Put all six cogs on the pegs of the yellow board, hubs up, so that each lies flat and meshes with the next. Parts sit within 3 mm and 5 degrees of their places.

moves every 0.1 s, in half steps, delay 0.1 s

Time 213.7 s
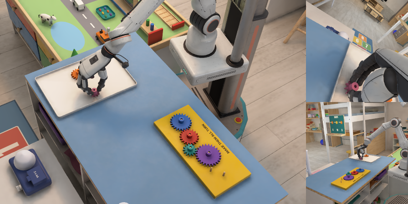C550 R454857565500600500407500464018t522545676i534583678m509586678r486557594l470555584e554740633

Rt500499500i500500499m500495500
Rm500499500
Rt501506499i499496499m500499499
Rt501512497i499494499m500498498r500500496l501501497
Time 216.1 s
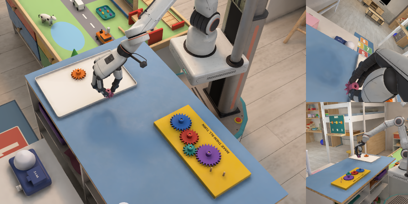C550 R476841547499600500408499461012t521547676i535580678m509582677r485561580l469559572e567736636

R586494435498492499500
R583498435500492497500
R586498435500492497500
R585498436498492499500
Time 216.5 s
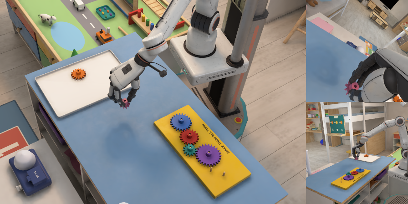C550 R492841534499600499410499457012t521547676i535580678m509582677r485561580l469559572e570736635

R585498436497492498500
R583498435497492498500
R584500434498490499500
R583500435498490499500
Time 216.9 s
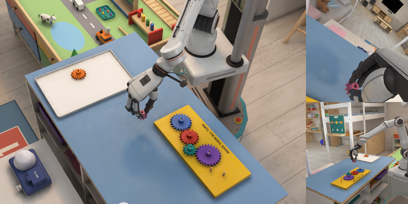C550 R511840519499600498413498452012t521547676i535580678m509582677r485561580l469559572e572736630

R583498435498492499500
R585498436497492498500
R585500436497492498500t503512497i497491497m500497499
R583498435497492500500
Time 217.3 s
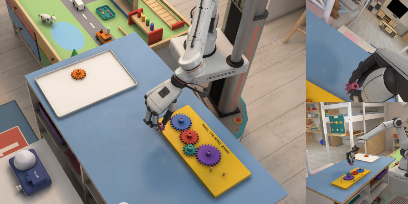C550 R532841503499600497416498446012t521547676i534580678m509582677r485561580l469559572e575739621

R583498435497492500500
R583498435497492498500
R584498434498492499500
R583498435498494499500
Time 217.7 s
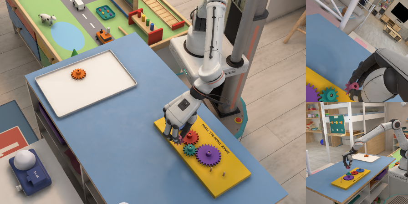C550 R548841490499600497419497442013t521548677i534580678m509583677r485561580l469559572e578742614

R586500435498494499500
R582500437
R578500439498496499500
R569502447
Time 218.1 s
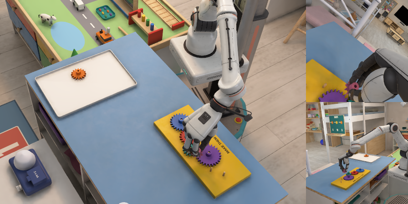C550 R568841474499600497421498439013t521548677i534580678m509583677r485561580l469559572e585751600

R556506457
R543510467
R526510480
R514508488
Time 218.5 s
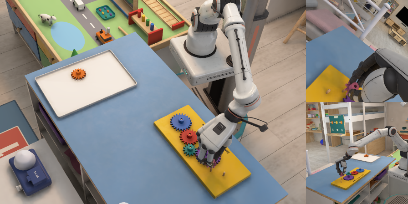C550 R578843466499600497421498439013t521548677i534580678m509583677r485561580l469559572e588756594

R506504495
hold
R500498503497500500500
hold
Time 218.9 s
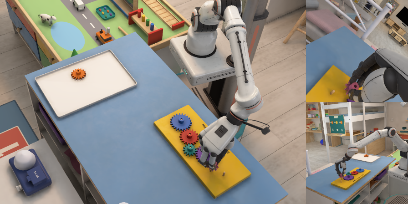C550 R579844465499600496421497439013t521548677i534580678m509583677r485561580l469559572e589757592

hold
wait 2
R498498503
hold
hold
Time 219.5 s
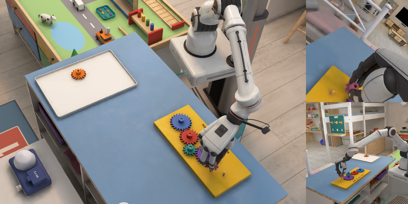C550 R579844465499600495421497439013t521548677i534580678m509583677r485561580l469559572e589757593

R499498502
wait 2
R499502502
R499506502i498489496m500498499
R499508502
R499508502
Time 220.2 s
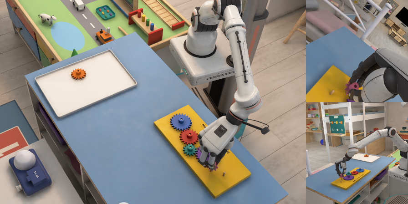C550 R578845465499600495421497439013t521548677i534580678m509583677r485561580l469559572e589757593

R500510503
R500514503
R500518503
R499520502
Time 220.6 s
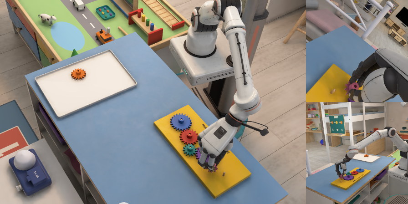C550 R578848465499600495421497439013t521548677i534580678m509583677r485561580l469559572e589758592

R499518502
R500514503
R500512503
R500508500
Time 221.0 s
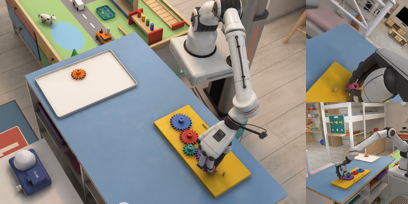C550 R578852465499600495421497439013t521548677i534580678m509583677r485561580l469559572e589758591

R500504500
hold
hold
R500500503501500498500t501506499i499495499m500499500
Rt500499500i500499500m500499500
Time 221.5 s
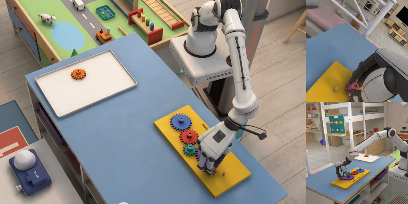C550 R579853465499600495421497439012t521548676i534580678m509583677r485561580l469559572e589759591

R499500502i500501500m500501500
R499498502t500498500i500502500m500502500
R499488504t500499500i500503500m500503500
R496472505t500498500i500503500m500503500
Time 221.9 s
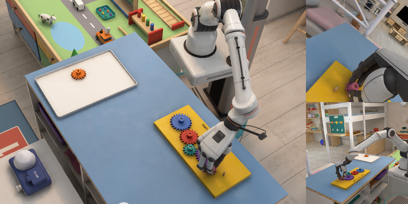C550 R578853465500600496421498439017t521545677i534582679m509584678r485561580l469559572e589759591

R490456510t501493500i500511500m500509500r500500504l501498503
R478450521t501491499i499513499m500510500r500498505l501496505
R457462540t501494500r500497510l500499506
R437478555t500497500l500499504
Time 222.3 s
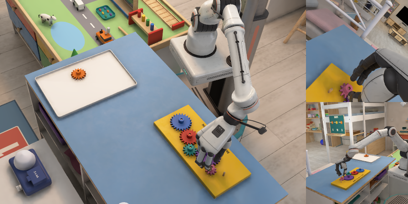C550 R576845467500600496421497439031t521539677i534592678m509592678r486560583l469557575e588755594

R425490568500504500500r500500505
R421496573m500501500r500500503l501500502
R416498576500506500500r500500503l501500502
R417498575503506500500l501500502
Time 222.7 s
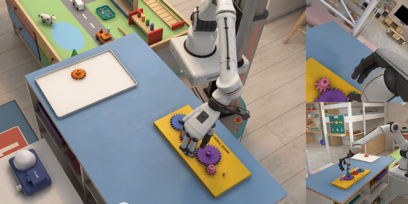C550 R558843483500600495420497440039t521536677i533596678m509596678r486558591l469556580e581744609

R418498573503506500500r500499502l501500502
R417498575502508501500l500500502
R417498575502508501500l500500502
R417498575502508501500
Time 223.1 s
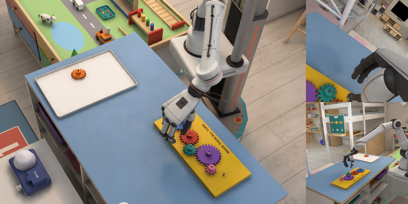C550 R542843497500600495417498444039t521536677i533596678m509596678r486557593l469556582e578740618

R418498573503508500500l501499502
R417498575504508501500
R417498575503508502500
R418498576502508501500
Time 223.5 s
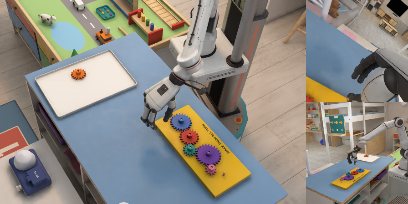C550 R524843513501600497414499448039t521536677i533596678m509596678r486557594l470555584e575737628

R418498576502510501500
R417498575502510501500
R418498573502508501500
R418498573502508501500
